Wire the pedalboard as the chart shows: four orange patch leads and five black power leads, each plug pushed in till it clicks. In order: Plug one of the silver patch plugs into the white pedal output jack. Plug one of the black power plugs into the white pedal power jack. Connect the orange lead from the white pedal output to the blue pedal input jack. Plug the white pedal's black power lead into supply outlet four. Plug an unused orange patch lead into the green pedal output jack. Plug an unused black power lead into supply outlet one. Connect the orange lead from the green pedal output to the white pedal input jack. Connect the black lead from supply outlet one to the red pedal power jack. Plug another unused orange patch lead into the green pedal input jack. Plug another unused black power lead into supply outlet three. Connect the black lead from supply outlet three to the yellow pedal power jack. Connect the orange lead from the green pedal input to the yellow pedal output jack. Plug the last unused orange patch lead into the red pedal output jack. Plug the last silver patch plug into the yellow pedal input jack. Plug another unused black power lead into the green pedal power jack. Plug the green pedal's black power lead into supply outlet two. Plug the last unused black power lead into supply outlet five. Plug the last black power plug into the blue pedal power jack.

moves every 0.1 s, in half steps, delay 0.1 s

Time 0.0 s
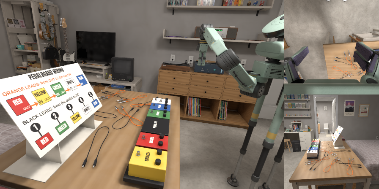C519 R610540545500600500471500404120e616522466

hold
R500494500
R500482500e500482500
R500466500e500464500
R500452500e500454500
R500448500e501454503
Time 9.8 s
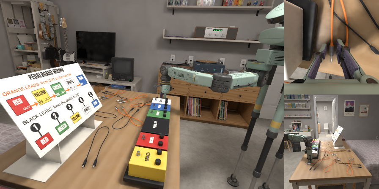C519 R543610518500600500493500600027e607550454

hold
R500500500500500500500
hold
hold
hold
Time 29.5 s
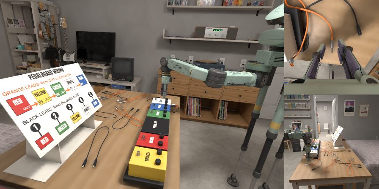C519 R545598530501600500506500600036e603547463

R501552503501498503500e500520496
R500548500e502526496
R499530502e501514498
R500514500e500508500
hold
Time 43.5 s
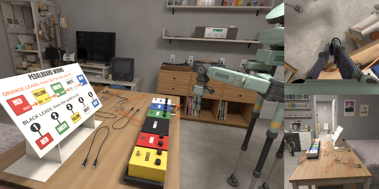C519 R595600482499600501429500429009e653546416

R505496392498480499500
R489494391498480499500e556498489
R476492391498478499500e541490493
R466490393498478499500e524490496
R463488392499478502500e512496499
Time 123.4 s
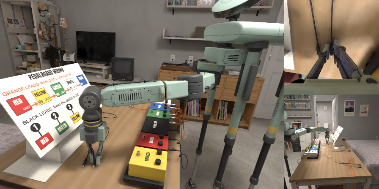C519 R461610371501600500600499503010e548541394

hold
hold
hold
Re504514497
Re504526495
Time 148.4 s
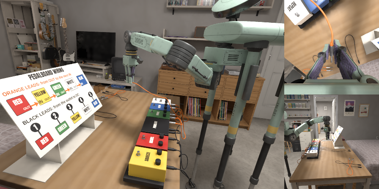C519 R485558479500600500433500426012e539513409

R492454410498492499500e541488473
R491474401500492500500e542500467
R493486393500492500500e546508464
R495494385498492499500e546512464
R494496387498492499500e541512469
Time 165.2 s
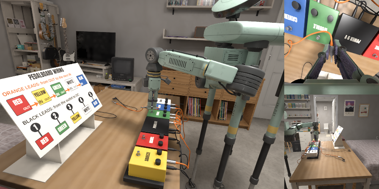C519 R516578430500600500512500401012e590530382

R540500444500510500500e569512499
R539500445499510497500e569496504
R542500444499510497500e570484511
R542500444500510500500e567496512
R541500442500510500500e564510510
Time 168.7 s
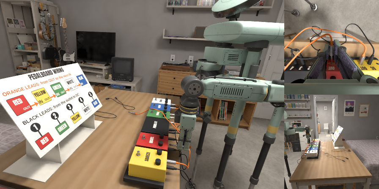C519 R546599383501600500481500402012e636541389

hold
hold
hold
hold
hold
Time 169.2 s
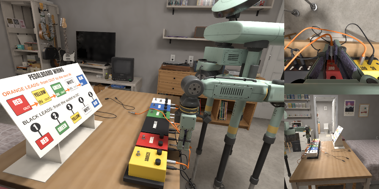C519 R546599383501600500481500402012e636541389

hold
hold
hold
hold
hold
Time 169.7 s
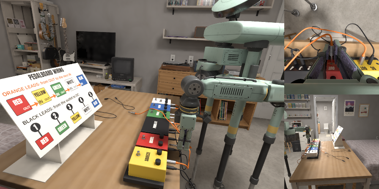C519 R546599383501600500481500402012e636541389

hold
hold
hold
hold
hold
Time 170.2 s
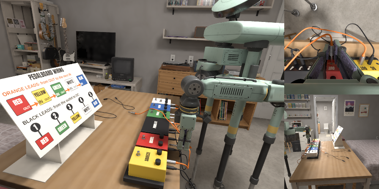C519 R546599383501600500481500402012e636541389

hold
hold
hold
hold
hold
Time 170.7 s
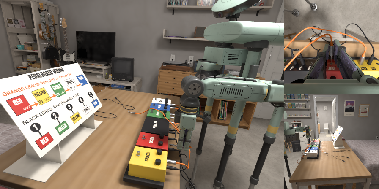C519 R546599383501600500481500402012e636541389

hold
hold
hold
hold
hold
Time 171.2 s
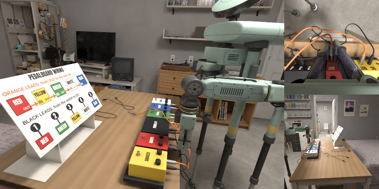C519 R546599383501600500481500402012e636541389

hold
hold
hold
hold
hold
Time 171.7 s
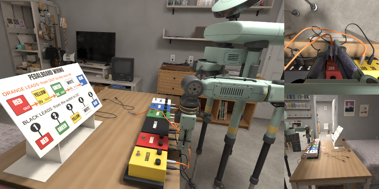C519 R546599383501600500481500402012e636541389

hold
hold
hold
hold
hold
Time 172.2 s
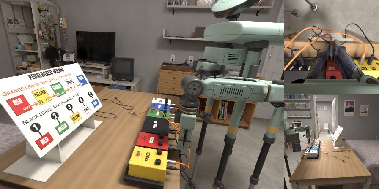C519 R546599383501600500481500402012e636541389

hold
R497500501
R495500502
R490500502
R486500502
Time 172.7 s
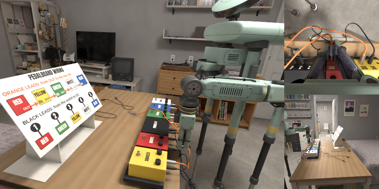C519 R545599384501600500481500402012e636541389

R480500504
R476500504
R473500505
R472500507
R471500506
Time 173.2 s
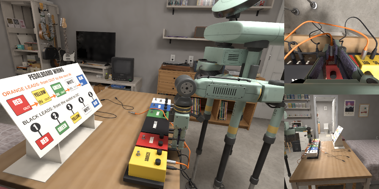C519 R540599385501600500481500402012e630541387

R468500507e477494492
R472500507
hold
R488500503
hold
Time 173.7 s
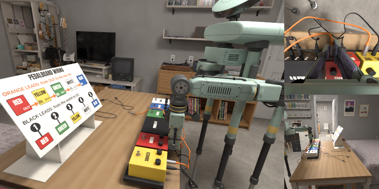C519 R537599385502600500482500402012e626540385

hold
hold
hold
hold
hold
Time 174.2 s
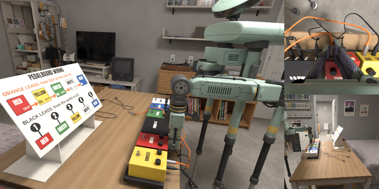C519 R537599385502600500482500402012e626540385

hold
hold
hold
hold
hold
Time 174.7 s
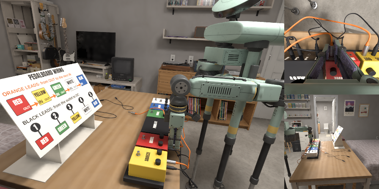C519 R537599385502600500482500402012e626540385

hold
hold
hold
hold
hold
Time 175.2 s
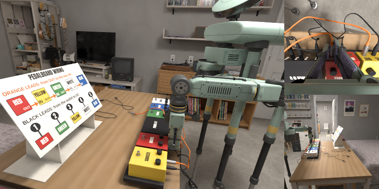C519 R537599385502600500482500402012e626540385

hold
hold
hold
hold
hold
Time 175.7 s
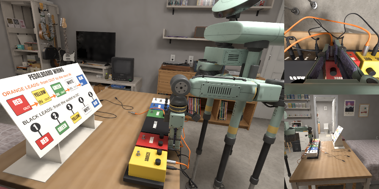C519 R537599385502600500482500402012e626540385

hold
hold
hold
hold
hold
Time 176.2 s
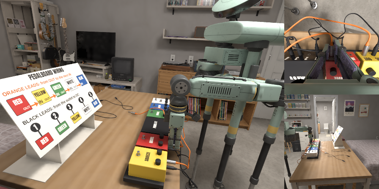C519 R537599385502600500482500402012e626540385

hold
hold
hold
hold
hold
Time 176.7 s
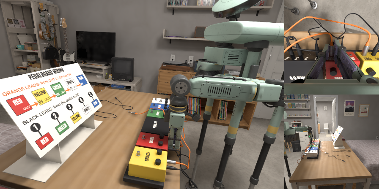C519 R537599385502600500482500402012e626540385

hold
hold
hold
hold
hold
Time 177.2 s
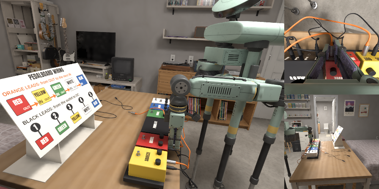C519 R537599385502600500482500402012e626540385

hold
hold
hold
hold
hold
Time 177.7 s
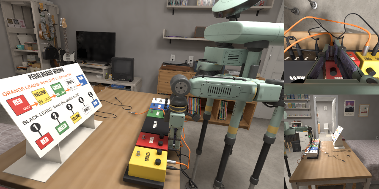C519 R537599385502600500482500402012e626540385

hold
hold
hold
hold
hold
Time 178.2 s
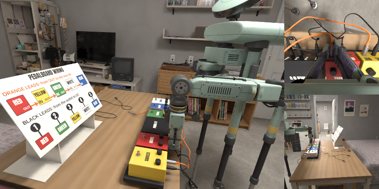C519 R537599385502600500482500402012e626540385

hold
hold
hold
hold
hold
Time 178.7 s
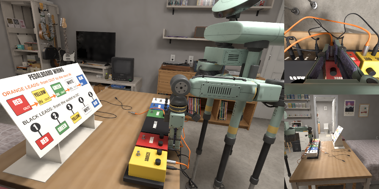C519 R537599385502600500482500402012e626540385

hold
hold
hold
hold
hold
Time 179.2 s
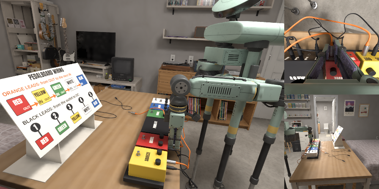C519 R537599385502600500482500402012e626540385

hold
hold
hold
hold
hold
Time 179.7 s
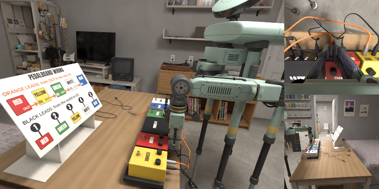C519 R537599385502600500482500402012e626540385

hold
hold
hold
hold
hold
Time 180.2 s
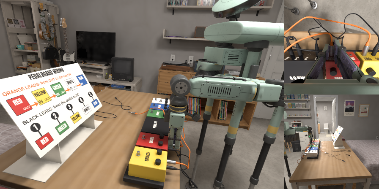C519 R537599385502600500482500402012e626540385

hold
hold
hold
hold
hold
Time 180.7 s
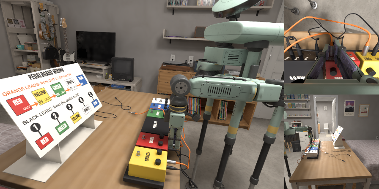C519 R537599385502600500482500402012e626540385

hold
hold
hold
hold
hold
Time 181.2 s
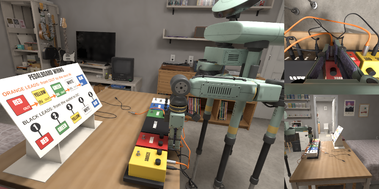C519 R537599385502600500482500402012e626540385

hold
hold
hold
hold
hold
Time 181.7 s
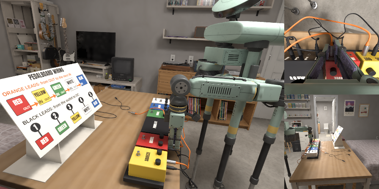C519 R537599385502600500482500402012e626540385

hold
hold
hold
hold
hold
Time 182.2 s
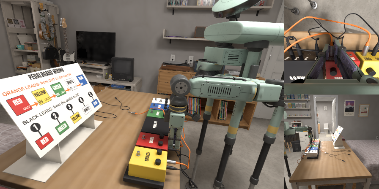C519 R537599385502600500482500402012e626540385

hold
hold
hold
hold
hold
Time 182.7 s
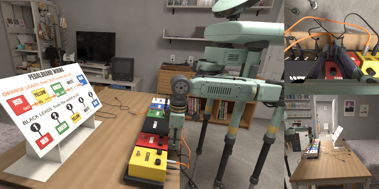C519 R537599385502600500482500402012e626540385

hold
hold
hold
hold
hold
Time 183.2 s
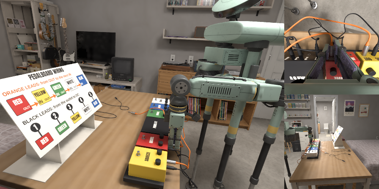C519 R537599385502600500482500402012e626540385

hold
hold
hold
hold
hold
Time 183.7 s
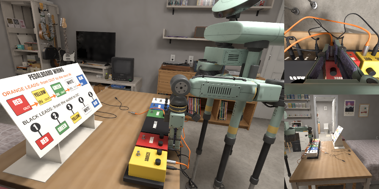C519 R537599385502600500482500402012e626540385

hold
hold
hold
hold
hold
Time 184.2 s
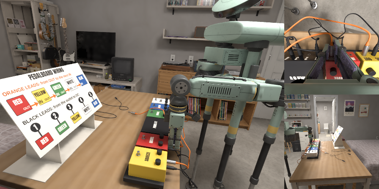C519 R537599385502600500482500402012e626540385

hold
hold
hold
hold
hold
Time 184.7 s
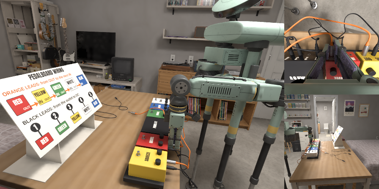C519 R537599385502600500482500402012e626540385

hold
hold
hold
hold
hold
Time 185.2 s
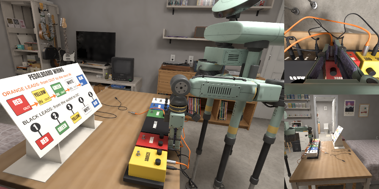C519 R537599385502600500482500402012e626540385

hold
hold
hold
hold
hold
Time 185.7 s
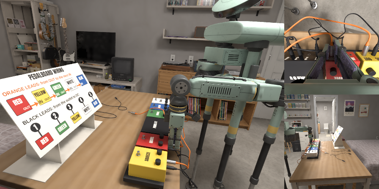C519 R537599385502600500482500402012e626540385

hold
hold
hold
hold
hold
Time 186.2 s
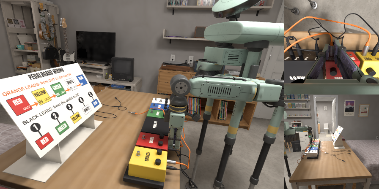C519 R537599385502600500482500402012e626540385

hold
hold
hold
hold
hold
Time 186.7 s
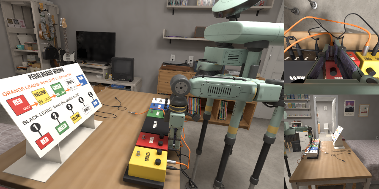C519 R537599385502600500482500402012e626540385

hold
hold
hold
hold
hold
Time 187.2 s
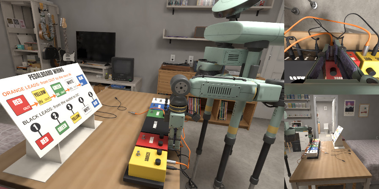C519 R537599385502600500482500402012e626540385

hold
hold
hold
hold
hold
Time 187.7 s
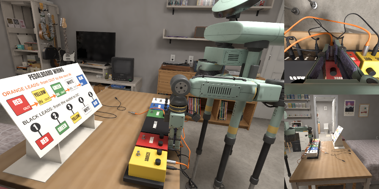C519 R537599385502600500482500402012e626540385

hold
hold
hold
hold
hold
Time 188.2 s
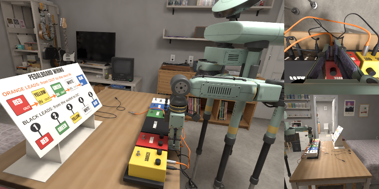C519 R537599385502600500482500402012e626540385

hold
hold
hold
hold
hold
